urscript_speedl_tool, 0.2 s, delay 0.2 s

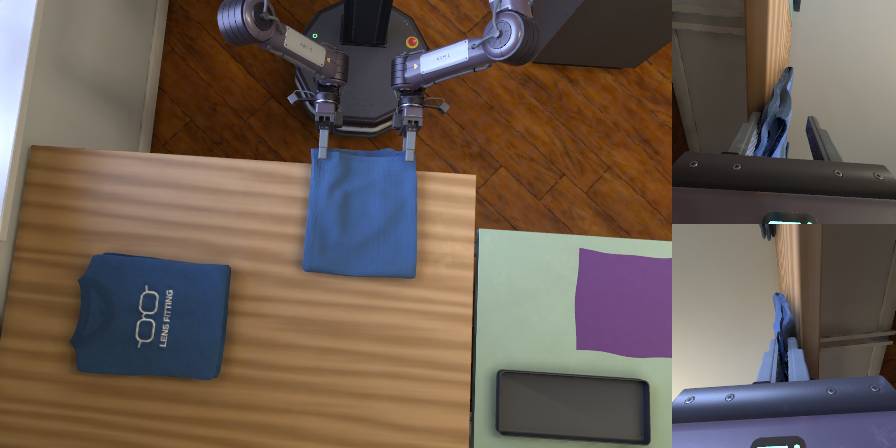R -24 1253 358, -7 7 -100, 0 100 7, 8. L 194 1249 347, -7 7 -99, 0 -100 -7, 53. Base. Camera 2074, 1 99 14, 100 -1 0

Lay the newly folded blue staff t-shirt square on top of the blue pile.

speedl(in_tool([0.000, 0.000, 0.000, 0.00, 0.00, 0.00]), a=5) # right
rq_move(255) # right
speedl(in_tool([-0.004, 0.000, -0.003, 0.00, 0.00, 0.00]), a=5) # left
rq_move(246) # left
set_base([0.000, 0.000, 0.00])
